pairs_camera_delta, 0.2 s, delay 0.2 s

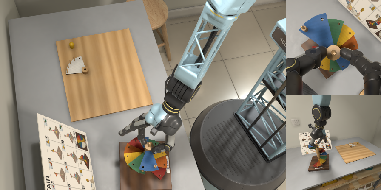R 25 171 1255, -35 72 60, -80 -56 21, 22, tips 0 -23 176, 30 99 175, 0 22 178, -30 95 176. Camera 1433, 6 -47 -88

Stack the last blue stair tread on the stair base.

position x=+0 y=+2 z=+5 rotation rx=+0.1 ry=-0.2 rz=-0.4 grip=-15 thumb thumb_x=+0 thumb_y=+13 thumb_z=-4 index index_x=+0 index_y=+0 index_z=+0 middle middle_x=+0 middle_y=-20 middle_z=-7 ring ring_x=+0 ring_y=+0 ring_z=+0
